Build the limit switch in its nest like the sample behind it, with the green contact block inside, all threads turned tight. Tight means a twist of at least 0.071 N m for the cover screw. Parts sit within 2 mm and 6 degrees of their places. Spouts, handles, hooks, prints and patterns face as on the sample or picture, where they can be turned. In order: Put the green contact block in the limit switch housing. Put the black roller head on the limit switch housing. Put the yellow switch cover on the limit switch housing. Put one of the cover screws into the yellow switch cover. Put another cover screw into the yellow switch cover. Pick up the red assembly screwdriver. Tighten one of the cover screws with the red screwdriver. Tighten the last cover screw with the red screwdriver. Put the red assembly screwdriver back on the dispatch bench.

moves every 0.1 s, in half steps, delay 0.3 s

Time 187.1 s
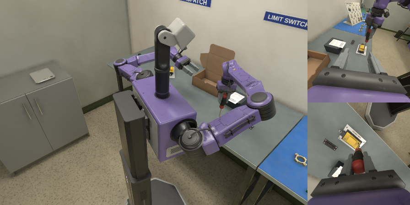C538 R596687490500600500400500510029e599626406 L563669544570534437433500426058e445664558

R502506500
R502502500
R502492500
R500488500500478500500
R500486498500434500500
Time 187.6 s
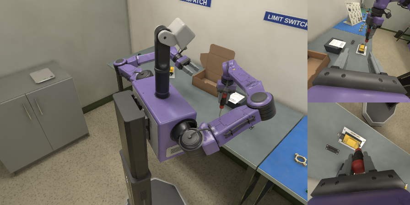C538 R596687490500600500401500516029e599626406 L563669544570534437433500426058e445664558

R500492498500392500500
R501496496498366500500
R502498498498354500500
R502500498500350498500
R504500501500350500500
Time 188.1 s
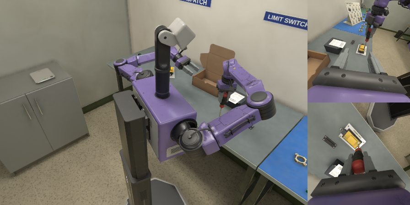C538 R596686490500600500404500471029e599625406 L564669544570534437433500426058e445664558

R502500500500350500500
R502498500500350500500
R502498500500350500500
R502498500500350500500
R502500502500350500500
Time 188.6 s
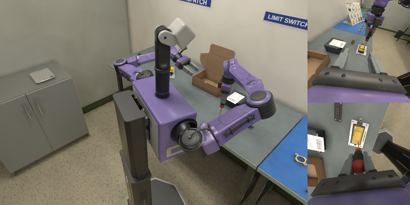C538 R597686490500600500474500403029e598624407 L564669544570534437433500426058e445664558

R502500502500350500500
R502500502500350500500
R500500502500348500500
R500500502500348500500
R500500502500348500500
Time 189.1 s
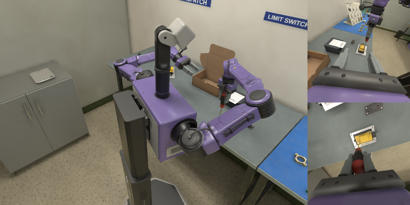C538 R597685490500600499569500428029e598623407 L564669544570534437433500426058e445664558

R500500502500350500500
R498500502500350500500
R498500502500350500500
R496498499500350500500
R496498499500350500500
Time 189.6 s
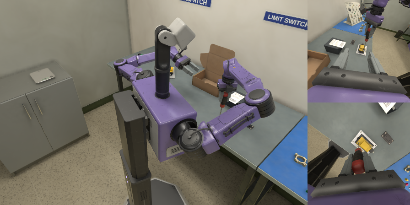C538 R597686491500600500598500522029e598623407 L564669544570534437433500426058e445664558

R496498499500350500500
R498500500500350500500
R498506498500374500500
R498514498500418500500
R500518498500484500500
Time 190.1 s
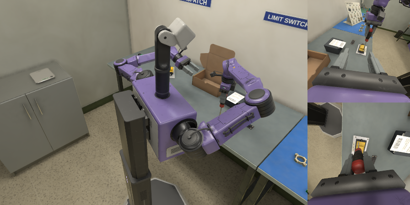C538 R597685491500600500532500595029e598623407 L564669544570534437433500426058e445664558

R502514500500554500500
R502510500500606500500
R502508500500636502500
R504508501500646502500
R504508501500650502500
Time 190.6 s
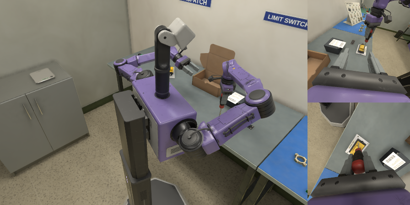C538 R596687491500600500515500599029e598623407 L563669544570534437433500426058e445664558

R504508501500652500500
R502508498500652500500
R502508498500652500500
R502508498500652500500
R502508498500652500500e500500498
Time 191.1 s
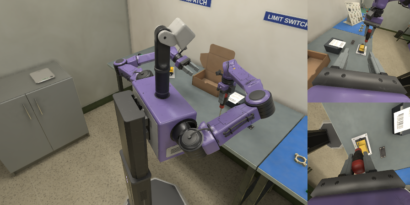C538 R597687491500600500590500543029e598624407 L563669544570534437433500426058e445664558

R503508497500654500500
R503506497500654500500
R501506496500654500500
R500506498500652500500
R500506498500652500500
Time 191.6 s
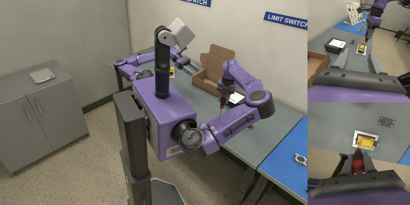C538 R597687490500600500577500437029e599624407 L563669544570534437433500426058e445664558

R500506498500652500500
R500506498500652500500
R500506498500652500500
R498506500500652500500
R498506500500654500500
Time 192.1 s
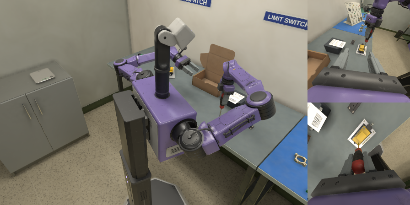C538 R597687490500600500486500401029e599625406 L563669544570534437433500426058e445664558

R498506500500654500500
R500506500500652500500
R500506500500652502500
R500506500500628502500
R500506500500584500500
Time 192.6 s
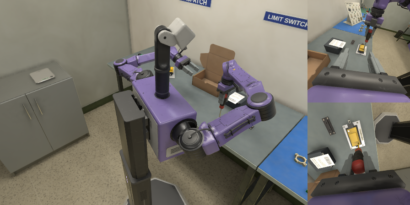C538 R596687490500600500408500461029e600626406 L563669544570534437433500426058e445664558

R500506500500542500500
hold
hold
hold
R500504500498492500500
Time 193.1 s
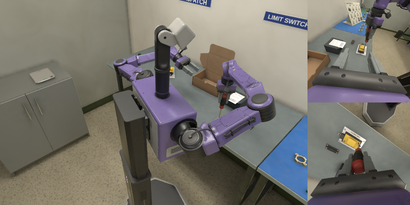C538 R596687490500600500401500516029e600627406 L563669544570534437433500426058e445664558

R500502500498484500500
R500494500500482500500
R500488498500482500500
R500486498500458500500
R500490498500426500500
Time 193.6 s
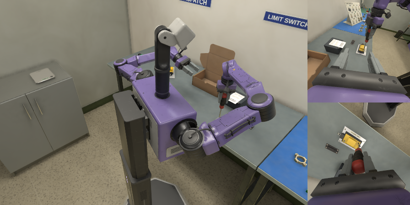C538 R596687490500600500401500510029e600627406 L564669544570534437433500426058e445664558

R502496498500396500500
R502498498500382500500
R502500498500378500500
R502498498500378500500
R502500500500378498500
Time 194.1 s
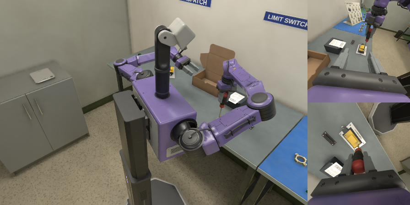C538 R597686490500600500407500462029e599626406 L564669544570534437433500426058e445664558

R502500500500376498500
R502500500500376498500
R502502500500382500500
R500510500500414500500
R500518500500456500500
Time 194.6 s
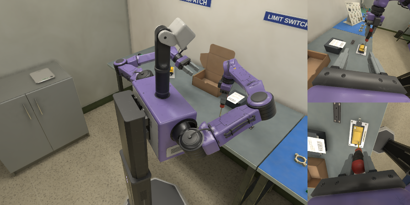C538 R597686490500600500458500409029e599625406 L564669544570534437433500426058e445664558

R500518500500516500500
R500510498500568500500
R498508498500602500500
R498508498500618500500
R500508500500624502500
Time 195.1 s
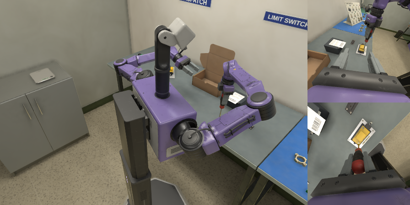C538 R597687490500600500489500401029e599626406 L563669544570534437433500426058e445664558

R500508500500618502500
R500508500500588502500
R500508500498552500500
hold
hold
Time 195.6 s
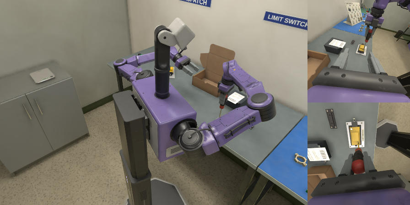C538 R597687490500600501423500436029e600627406 L563669544570534437433500426058e445664558

hold
hold
R500508498500546500500e500500500
R500508498500590502500
R500508500500628502500
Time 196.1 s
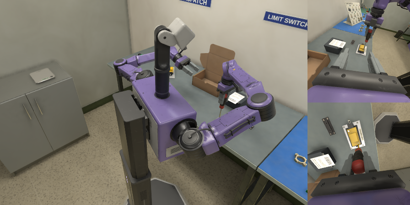C538 R597687490500600500418500443029e600627406 L563669544570534437433500426058e445664558

R500508500500634502500
R500508500500602502500
R500506500500560500500
hold
hold
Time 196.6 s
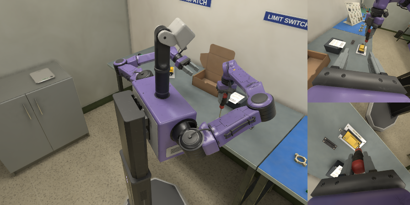C538 R596687490500600501400500509029e600627406 L563669544570534437433500426058e445664558

hold
hold
R502504498498492502500
R502502498498484502500
R500496498498484500500
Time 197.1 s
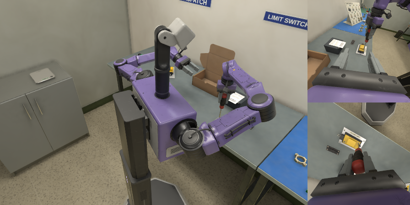C538 R596687490500600501402500519029e600627406 L563669544570534437433500426058e445664558

R500488498500484500500
R500486498500458500500
R500488498500424500500
R500494498500396500500
R500498500500384500500
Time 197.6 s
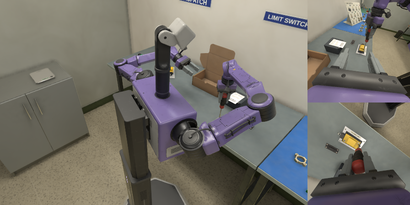C538 R597686490500600500400500507029e600626406 L564669544570534437433500426058e445664558

R502500500500378498500
R502500500500376498500
R502500500500376498500
R502500500500376500500
R502500500500376500500
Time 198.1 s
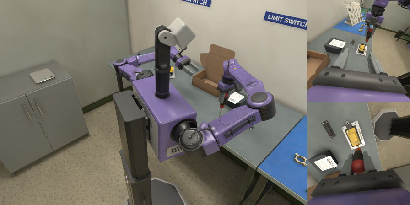C538 R597686490500600500418500443029e599626406 L564669544570534437433500426058e445664558

R502502500500382500500
R502510500500414500500
R500518498500458500500
R500518498500518500500
R498510498500568500500
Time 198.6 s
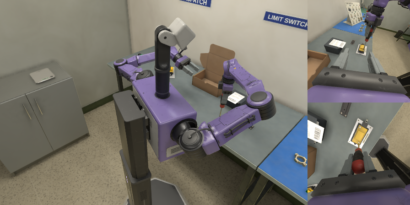C538 R597686490500600500492500400029e599625406 L564669544570534437433500426058e445664558

R498508500500602500500
R498508500500618500500
R500508500500622500500
R500508500500618500500
R500508500500588502500
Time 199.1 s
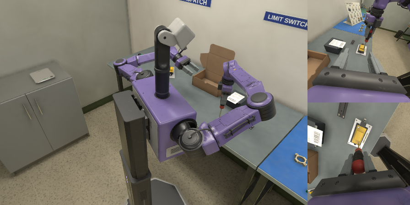C538 R597687490500600500464500407029e599626406 L563669544570534437433500426058e445664558

hold
hold
R500508500500508500500
hold
hold
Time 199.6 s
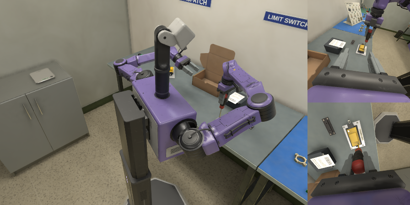C538 R597687490500600500416500445029e600627406 L563669544570534437433500426058e445664558

hold
R500508500500544502500
R500508500500586502500
R500508500500622502500
R500508500500630502500e500500502
